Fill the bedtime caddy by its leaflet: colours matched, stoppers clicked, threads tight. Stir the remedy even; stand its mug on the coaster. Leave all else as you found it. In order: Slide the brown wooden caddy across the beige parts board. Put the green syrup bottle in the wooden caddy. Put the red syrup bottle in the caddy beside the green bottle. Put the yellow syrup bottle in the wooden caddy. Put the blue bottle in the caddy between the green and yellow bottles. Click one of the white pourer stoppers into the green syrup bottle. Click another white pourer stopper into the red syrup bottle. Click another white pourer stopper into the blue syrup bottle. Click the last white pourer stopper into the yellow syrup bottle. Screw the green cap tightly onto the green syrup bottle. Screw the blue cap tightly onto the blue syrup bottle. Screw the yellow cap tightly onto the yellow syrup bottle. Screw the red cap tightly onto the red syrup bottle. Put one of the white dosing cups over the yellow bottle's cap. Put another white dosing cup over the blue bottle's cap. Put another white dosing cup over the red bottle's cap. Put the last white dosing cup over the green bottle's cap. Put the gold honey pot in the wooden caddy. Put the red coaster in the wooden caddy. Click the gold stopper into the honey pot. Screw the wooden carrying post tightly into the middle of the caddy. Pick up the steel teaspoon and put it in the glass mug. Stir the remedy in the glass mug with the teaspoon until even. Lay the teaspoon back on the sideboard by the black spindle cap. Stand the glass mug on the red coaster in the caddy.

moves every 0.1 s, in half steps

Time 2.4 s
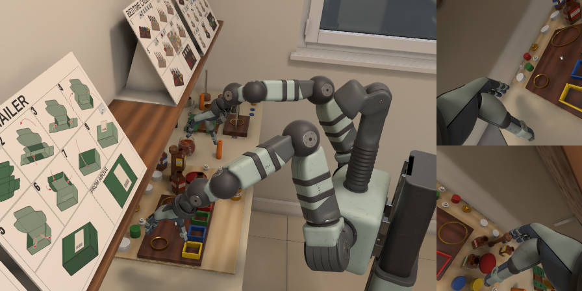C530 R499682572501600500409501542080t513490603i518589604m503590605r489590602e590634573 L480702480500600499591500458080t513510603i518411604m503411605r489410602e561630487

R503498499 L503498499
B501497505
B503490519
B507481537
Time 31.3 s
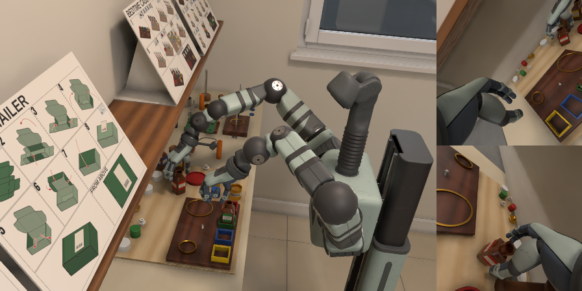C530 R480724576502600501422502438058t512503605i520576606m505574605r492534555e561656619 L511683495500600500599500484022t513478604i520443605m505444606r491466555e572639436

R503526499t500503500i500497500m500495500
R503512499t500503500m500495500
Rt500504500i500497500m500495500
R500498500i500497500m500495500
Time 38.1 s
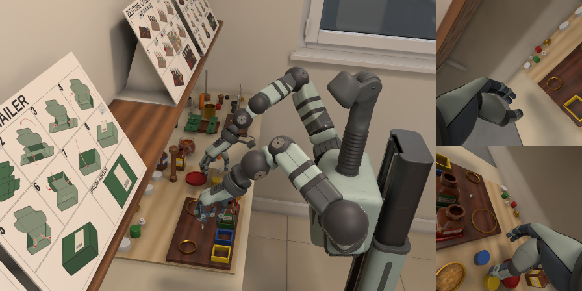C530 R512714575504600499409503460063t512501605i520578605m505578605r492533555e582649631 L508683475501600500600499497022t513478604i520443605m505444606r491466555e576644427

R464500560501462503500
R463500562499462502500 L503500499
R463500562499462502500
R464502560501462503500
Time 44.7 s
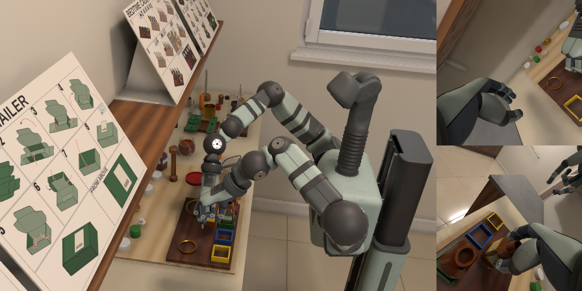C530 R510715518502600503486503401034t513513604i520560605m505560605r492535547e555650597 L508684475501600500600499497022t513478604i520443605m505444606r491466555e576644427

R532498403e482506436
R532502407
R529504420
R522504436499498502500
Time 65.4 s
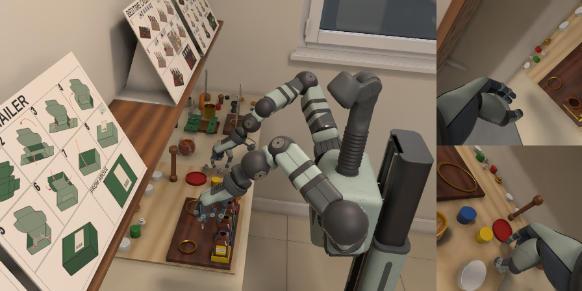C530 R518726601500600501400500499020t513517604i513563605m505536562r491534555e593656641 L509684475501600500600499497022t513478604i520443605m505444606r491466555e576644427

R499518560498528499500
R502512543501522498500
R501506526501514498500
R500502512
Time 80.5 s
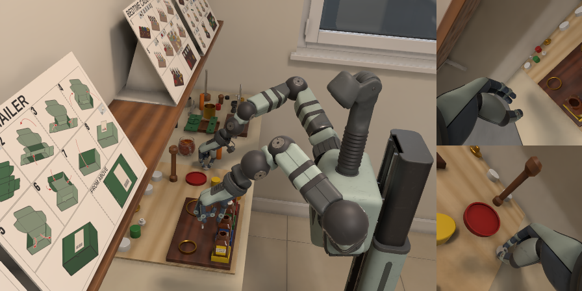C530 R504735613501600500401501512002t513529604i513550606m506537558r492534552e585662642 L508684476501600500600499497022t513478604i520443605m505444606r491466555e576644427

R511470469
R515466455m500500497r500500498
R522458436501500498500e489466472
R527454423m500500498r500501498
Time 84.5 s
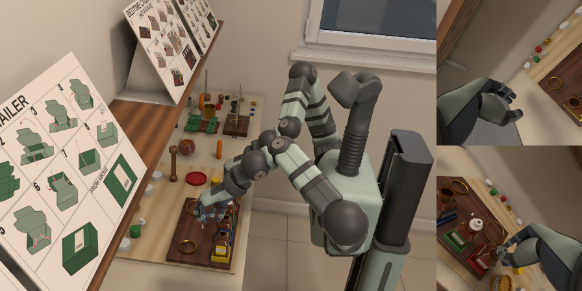C530 R525711549498600503401497513002t513529604i513550606m506538553r491536547e579630595 L508684475501600500600499497022t513478604i520443605m505444606r491466555e576644427

R502510501
R502518501
R503522502
R503530502
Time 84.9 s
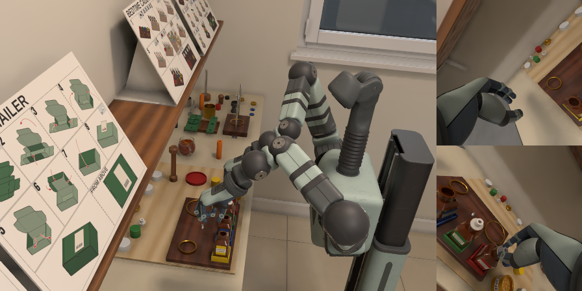C530 R525712549496600502401496513002t512529604i513550606m506538553r491536547e578630595 L509683475500600500600500497022t513478604i520443605m505444606r491466555e576644427

hold
hold
R501516503
R501504503e495504504
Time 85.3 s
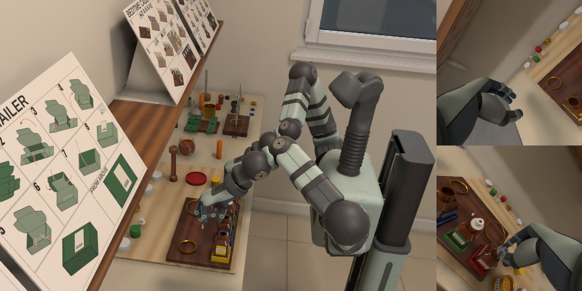C530 R525712549496600502401496513002t512529604i513550606m506538553r491536547e578630595 L509684475500600500600500497022t513478604i520443605m505444606r491466555e576644427

R501494503e499502506
R503488502
R504486500
R504490500
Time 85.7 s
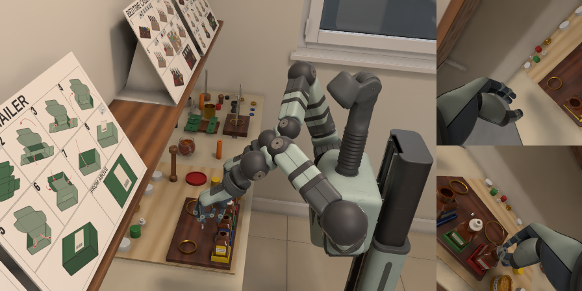C530 R525710549498600503401497513002t513529604i513550606m506538553r491536547e579630596 L508684475501600500600499497022t513478604i520443605m505444606r491466555e576644427

hold
hold
hold
R502504501t501511496i502488495r500500501
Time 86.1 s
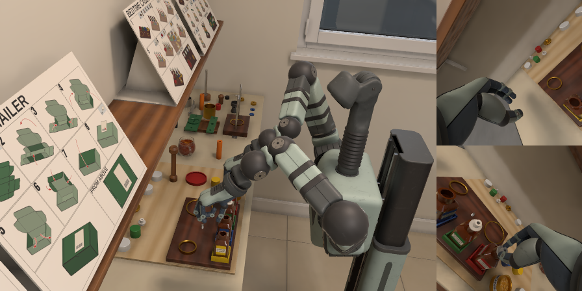C530 R525710549498600503401497513002t513529604i513550606m506538553r491536547e579630596 L508684475501600500600499497022t513478604i520443605m505444606r491466555e576644427

R502510501t501504499i501496498m500500503r500499504
Rt500495500i500505499m500499505r500498506
Rt500492500i500508500m499499508r500499505
R503498502t499491500i499509500r500499505
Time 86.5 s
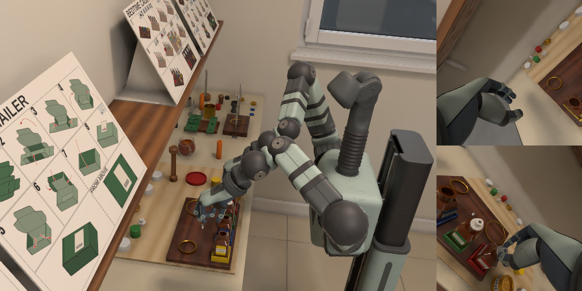C530 R525711549498600503401497513010t513523604i513555605m505537560r491534553e578631595 L508684475501600500600499497022t513478604i520443605m505444606r491466555e576644427

R503498502t500495500i499505500m500500504
Rm500500502
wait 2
Ri500499500
hold
Lt500503501i500495501m500503498
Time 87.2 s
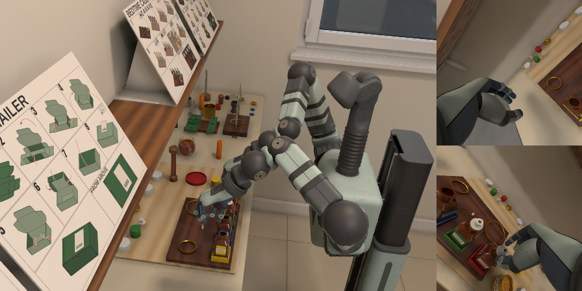C530 R525711549498600503401497513014t513520604i513558605m505537562r492534555e578630595 L508684475501600500600499497022t513478604i520443605m505444606r491466555e576644427

Lt500513502i498484502m499513488
Lt500524500i496475500m499520472
Lt500527498i496474497m500514467
Lt500520497i495483497m501506472
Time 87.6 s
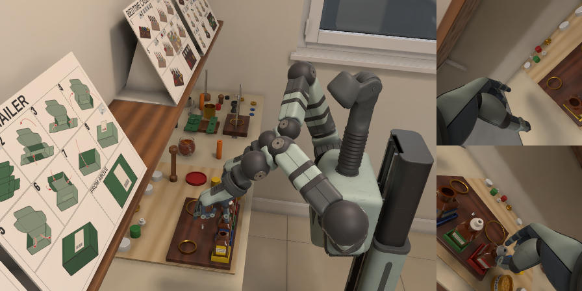C530 R525711549498600503401497513014t513520604i513558605m505537562r492534555e578630595 L508684475501600500600499497052t513504605i516415605m505463573r491466555e576644427

Li496492498m501501487
Lm500501495
Lm500500497
R502498501 L501498503t500495501i499502501
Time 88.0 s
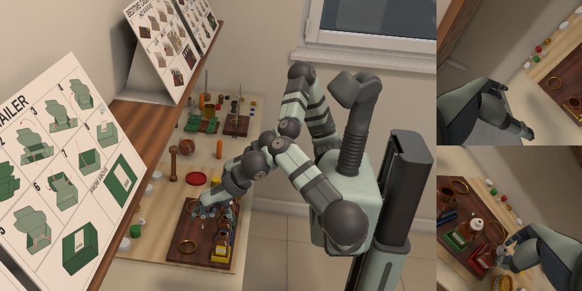C530 R525711549498600503401497513014t513520604i513558605m505537562r492534555e578630595 L508684475501600500600499497060t513510603i513411604m505464564r491466555e576644427

R502488501500498500500 L495504509499504502500t500491501i500505501
R501478503500494500500 L488510516499508502500t500488501i500508501
R498464503498486499500 L476518528500516500500t500489500i500509501
R495454504497478498500 L465526539500522500500t500489500i500509500
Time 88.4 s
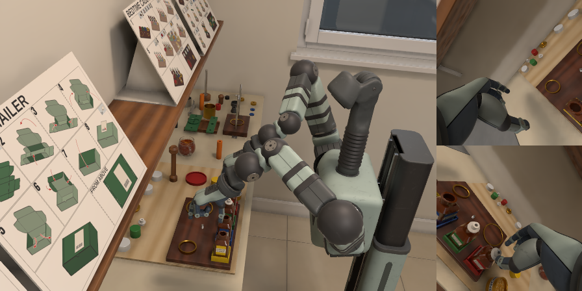C530 R525706549498600502400498505014t513520604i513558605m505537562r492534555e581630599 L504687479500600500599500488041t513496605i513421605m505464563r491466555e573644428

R493454503498474496500 L456532546500526500500t500489500i500510500
R493458503498474496500 L451536550502528501500t500493500i500511500
R496470502498480496500 L451538550502530501500t500495500i500511500
R499482502498486499500 L452536548502530501500i500505500
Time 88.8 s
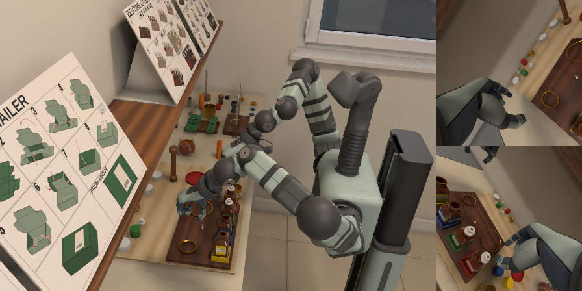C530 R523698549501600500401501489014t513520604i513558605m505537562r492534555e584632607 L493695490501600500594499467026t513487605i513434605m505464563r491466555e564646432

R500492500 L452536548500530500500i500505500
R502496501 L451536550499530502500t500497500e446520528
L454536549501530503500t500498500i500503500m500500499e448522529
L452538548502530501500t501490498i501510498m500500498r500500499
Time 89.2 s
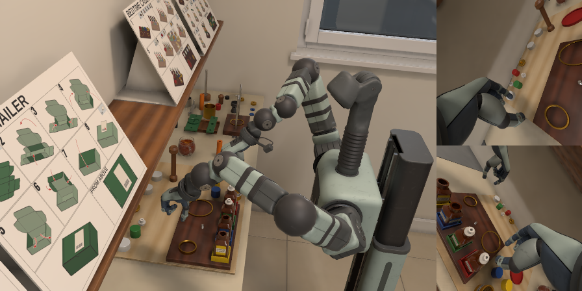C530 R523697549500600500401500487014t513520604i513558605m505537562r492534555e584632608 L482703501501600500584499446021t513485605i513438605m505464562r491466555e553649438

L452538548502528501500t500499500i500501500m500499500r501500500
L454538549502528501500i500497500m500500501
L454538549501530503500i499495501m500500501r500500501
L452538548499530502500
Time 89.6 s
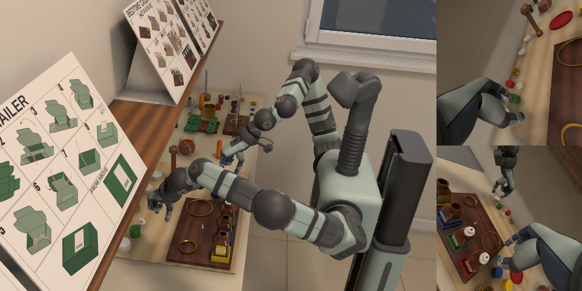C530 R523697549500600500401500487014t513520604i513558605m505537562r492534555e584632608 L471712512500600500570500429020t513484605i513438605m505464562r492466555e542654447

L452538548500528500500
L452540548502528501500
L452540548502530501500
L453538547499530502500
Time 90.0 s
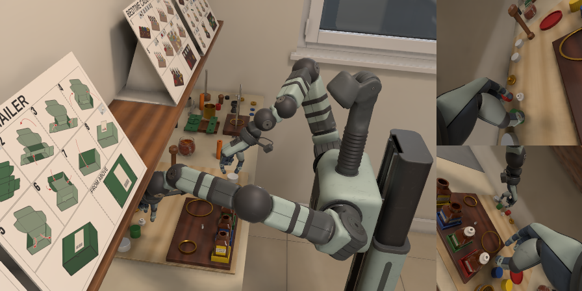C530 R523698549500600500401500487014t513520604i513558605m505537562r492534555e584632608 L461721523501600500552500415021t513484605i513437605m505464562r492466556e532661461

L460534544499526502500
L466530538500522500500
L476520525502514501500
L487512513501508503500
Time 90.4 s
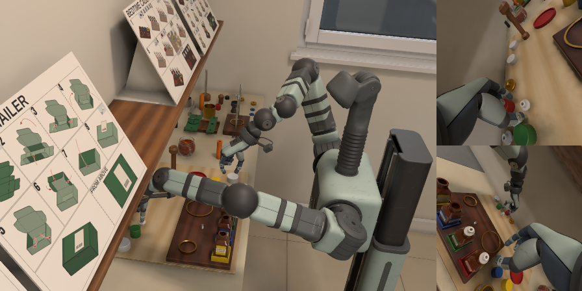C530 R523698550500600500401500487014t513520604i513558605m505537562r492534555e584632608 L453727530501600500539500408021t513484605i513437605m505464562r492466556e526672477

L497504505
L502500501500502500500
hold
hold
hold
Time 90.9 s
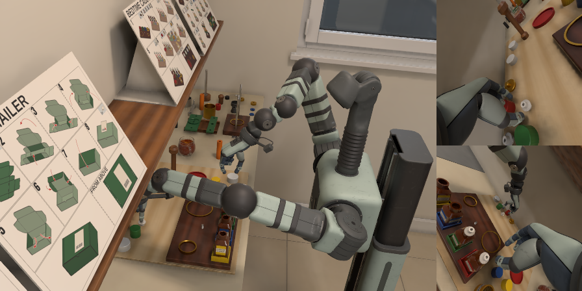C530 R523697550500600500401500487014t513520604i513558605m505537562r492534555e584632608 L453727530501600500538500408021t513484605i513437605m505464562r492466556e526672478

L503498499
hold
R504500498
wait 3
L506504501
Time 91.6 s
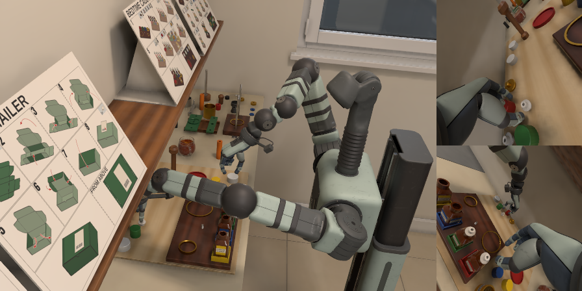C530 R523698549500600500401500487014t513520604i513558605m505537562r492534555e584632608 L453727530501600500538500408021t513484605i513437605m505464562r492466556e526672478

L510512503t500497500i500502500
L512520503t500494500i500506500
L511526502
L506522501503500499500t500495500i500506500
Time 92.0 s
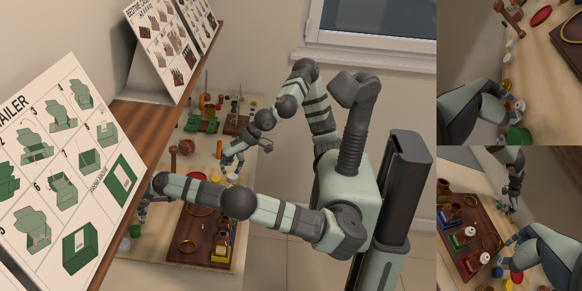C530 R523698549500600500401500487014t513520604i513558605m505537562r492534555e584632608 L455732531501600500538500408014t513479605i513442606m505464562r492466556e526673476

L504514500t500496500i500506500
L503506499t500496500i501506500
Lt500496500i501506500
Lt500495500i501506500
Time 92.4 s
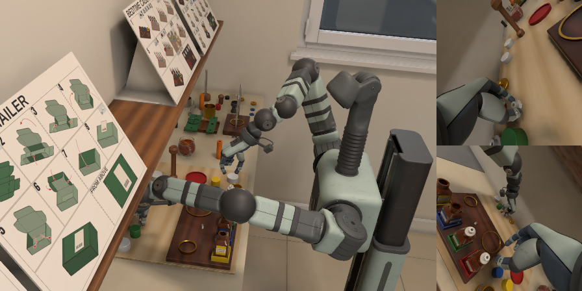C530 R523698549500600500401500487014t513520604i513558605m505537562r492534555e584632608 L455734531501600501538501408006t513475605i513448606m505464562r492466556e526674475

Lt499495500i500506500
Lt500495500i501507500
Lt500496499i500505498
Lt501491497i501510496m500500498r500500498
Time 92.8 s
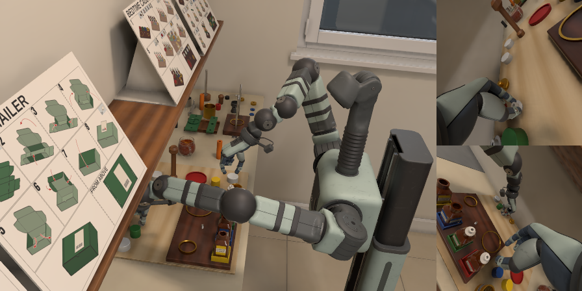C530 R523698549500600500401500487014t513520604i513558605m505537562r492534555e584632608 L455733531501600501538501408003t513473605i513451607m505464562r492466556e526674475

Lt501486495i502513494m500500497
Lt501488496i502512496r500500497
Lt501487496i502513495m500500497
Li502514495r500500498
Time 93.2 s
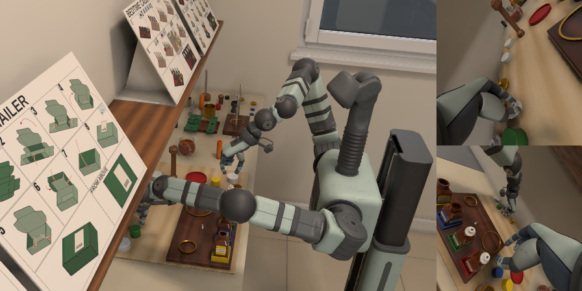C530 R523698549500600500401500487014t513520604i513558605m505537562r492534555e584632608 L455734531501600501538501408002t513472605i513451606m505463559r492466553e526674475

L508492498i503515494m500500497r500500498
L519480495r500500498
L533470492
L548464489t501487495m500500498r500500498
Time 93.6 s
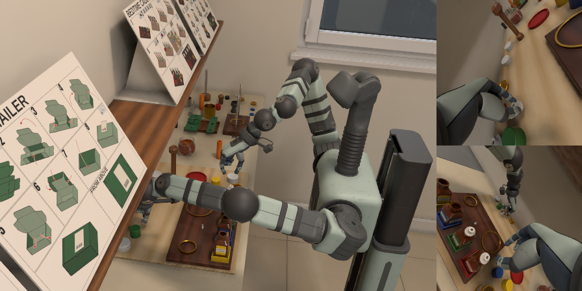C530 R523698549500600500401500487014t513520604i513558605m505537562r492534555e584632608 L458730530501600501538501408002t512472605i515451606m505463556r492466551e527670471

L565458485e525458443
L579452482e532458431
L588450478m500500498r500499498
L592450478
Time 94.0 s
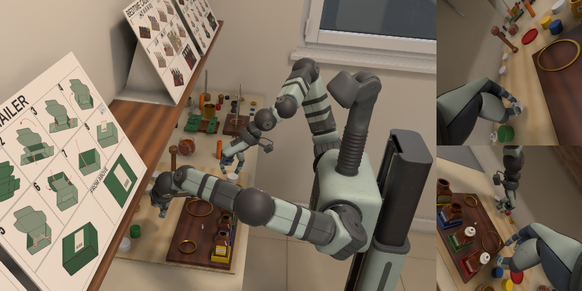C530 R523698549500600500401500487014t513520604i513558605m505537562r492534555e584632608 L474721526500600501538501408002t512472604i515452606m505463555r492466549e535660456

L594452479
L594454479m500499499r500499499
L594454479
L595456478
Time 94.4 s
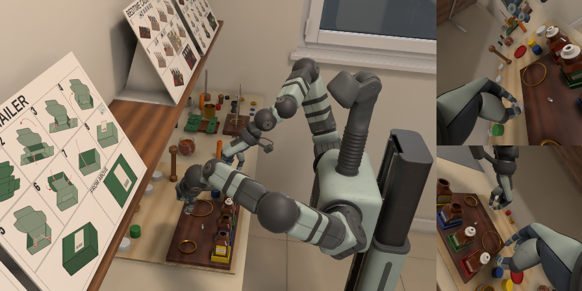C530 R523698549500600500401500487014t513520604i513558605m505537562r492534555e584632608 L494711521500600501538501408003t512472604i515452606m505462553r492465547e546652443

L595464478e547492449
L594474479
L582490479
L568502485
